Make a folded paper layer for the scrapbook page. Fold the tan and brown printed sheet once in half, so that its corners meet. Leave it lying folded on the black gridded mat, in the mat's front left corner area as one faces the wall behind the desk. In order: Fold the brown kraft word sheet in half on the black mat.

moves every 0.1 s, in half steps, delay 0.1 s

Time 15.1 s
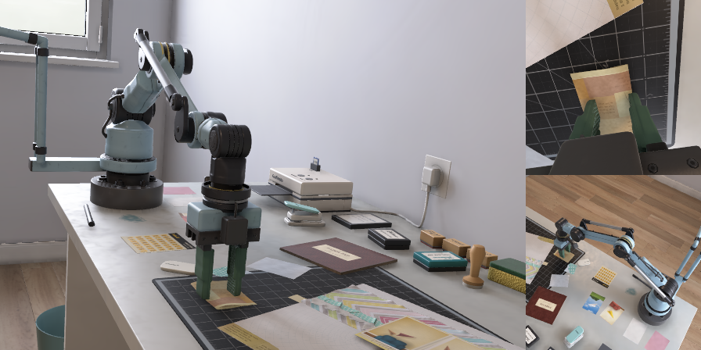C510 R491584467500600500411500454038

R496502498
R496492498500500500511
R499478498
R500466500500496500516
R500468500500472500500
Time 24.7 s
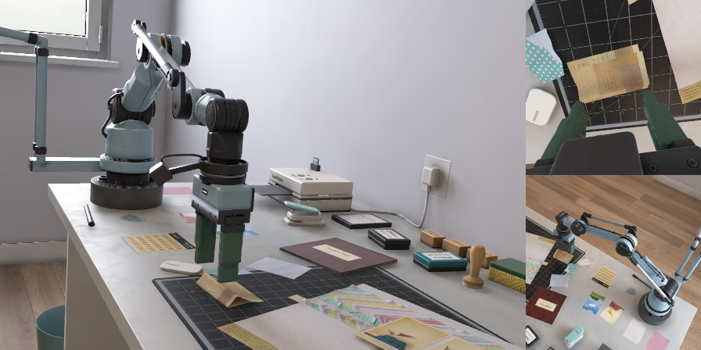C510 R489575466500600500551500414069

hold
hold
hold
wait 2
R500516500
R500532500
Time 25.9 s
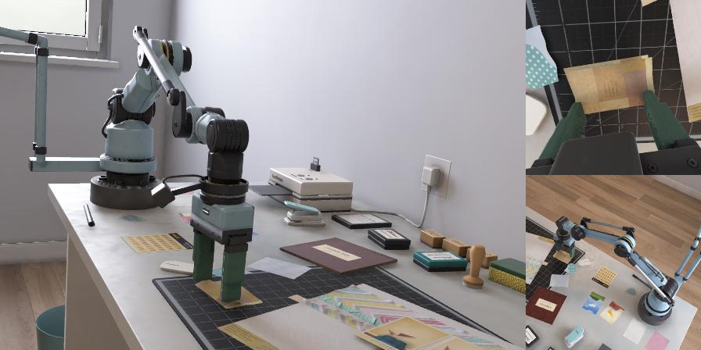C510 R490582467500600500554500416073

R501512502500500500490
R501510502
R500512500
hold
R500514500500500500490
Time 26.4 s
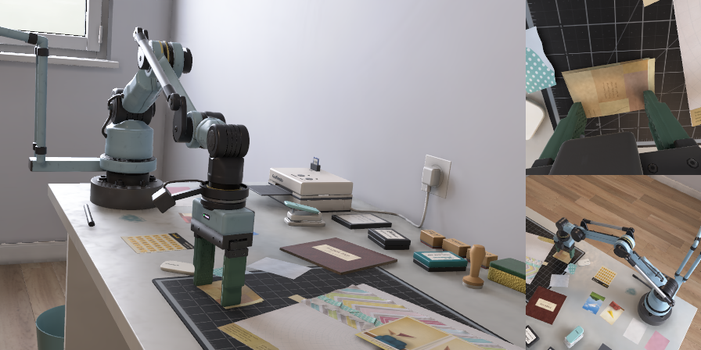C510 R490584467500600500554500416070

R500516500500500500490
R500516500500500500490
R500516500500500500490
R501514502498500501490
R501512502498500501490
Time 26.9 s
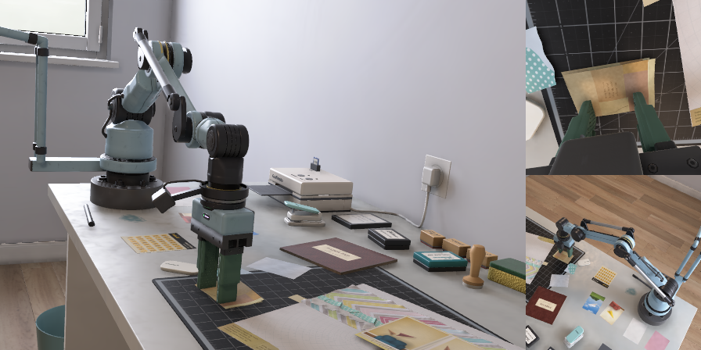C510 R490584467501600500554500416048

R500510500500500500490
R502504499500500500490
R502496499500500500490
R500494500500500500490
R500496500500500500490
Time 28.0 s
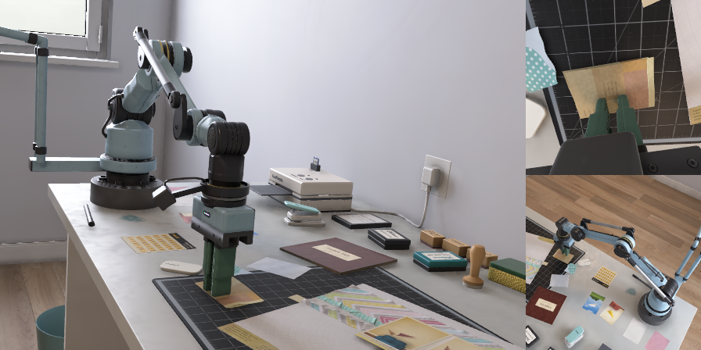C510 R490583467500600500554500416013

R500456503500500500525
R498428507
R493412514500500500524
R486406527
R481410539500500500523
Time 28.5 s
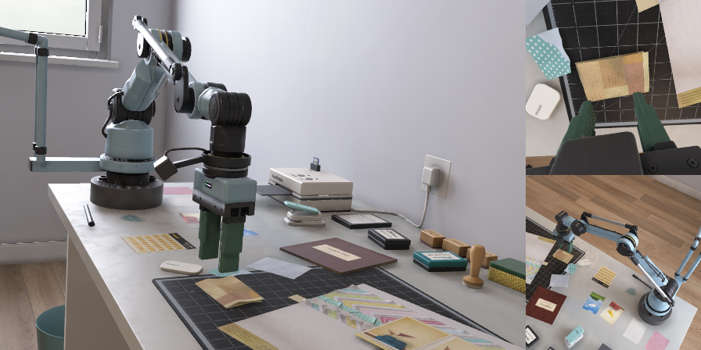C510 R490570468500600500554500416055

R477422548
R477436548500500500519
R481454539
R487470529
R494486515
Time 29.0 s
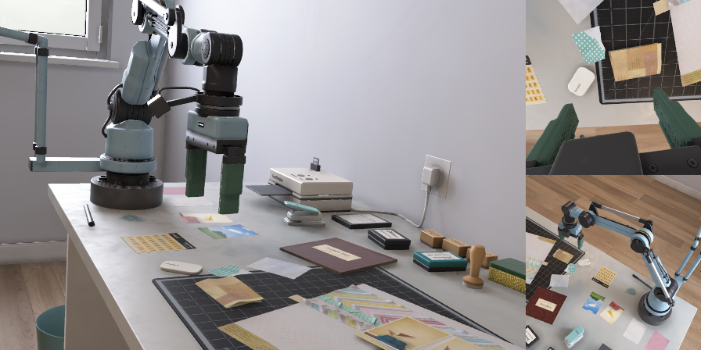C510 R485552479500600500554500416094

hold
hold
hold
hold
hold
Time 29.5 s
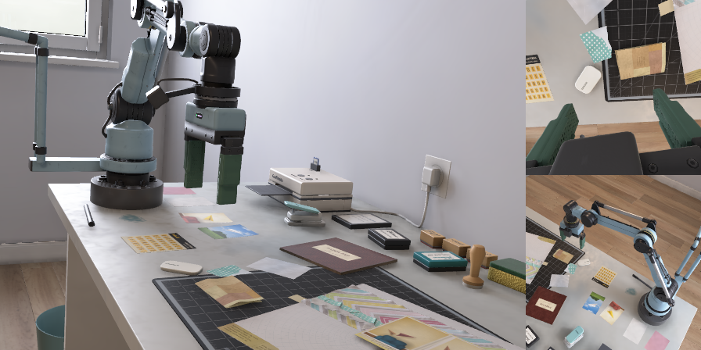C510 R484550481500600500554500416094

hold
hold
hold
hold
hold
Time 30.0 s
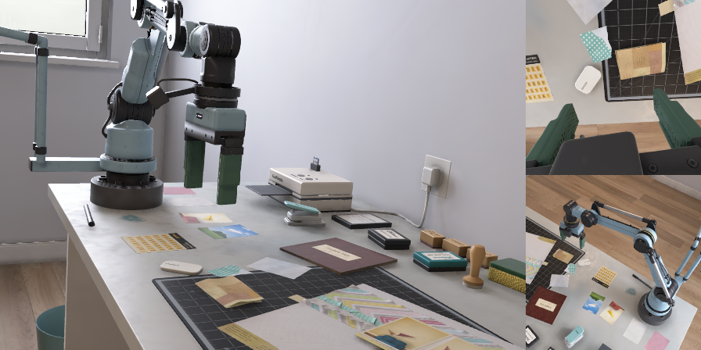C510 R484550481500600500554500416094

done
